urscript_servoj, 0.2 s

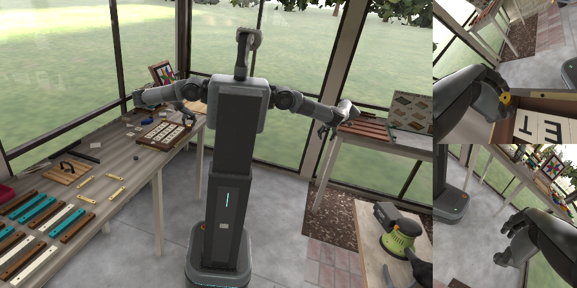R joints -2 73 5 65 109 -92 -100, 371 -617 937, -1 -2 -100, 28 96 -2, 44, tips 17 17 124, 26 77 125, 6 77 124, -13 40 67. L joints 5 74 -26 114 95 -52 -51, 450 292 895, -1 1 -100, -33 94 2, 31, tips 17 -23 123, 26 -71 125, 6 -71 124, -13 -40 66. Torso joints 745. Base. Camera -1212 64 1744, 86 1 -51, 6 -100 8
servoj([-0.0386, 1.2712, 0.0896, 1.1329, 1.8947, -1.6085, -1.7521]) # right
rq_move(139) # right
set_thumb([0.017, 0.017, 0.124]) # right
set_index([0.026, 0.077, 0.125]) # right
set_middle([0.006, 0.077, 0.124]) # right
set_ring([-0.013, 0.040, 0.067]) # right
servoj([0.0890, 1.2877, -0.4496, 1.9827, 1.6498, -0.9150, -0.8855]) # left
rq_move(172) # left
set_thumb([0.017, -0.023, 0.123]) # left
set_index([0.026, -0.071, 0.125]) # left
set_middle([0.006, -0.071, 0.124]) # left
set_ring([-0.013, -0.040, 0.066]) # left
set_torso([0.745])
set_base([0.000, 0.000, 0.0000])

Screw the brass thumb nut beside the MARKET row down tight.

servoj([-0.0395, 1.2715, 0.0900, 1.1342, 1.8945, -1.6077, -1.7518]) # right
set_thumb([0.017, 0.016, 0.124]) # right
set_middle([0.006, 0.076, 0.124]) # right
set_ring([-0.013, 0.040, 0.066]) # right
servoj([-0.0840, 1.3058, -0.4084, 2.1219, 1.2561, -0.7004, -0.3046]) # left
set_ring([-0.013, -0.041, 0.066]) # left
set_base([0.000, 0.000, -0.0003])
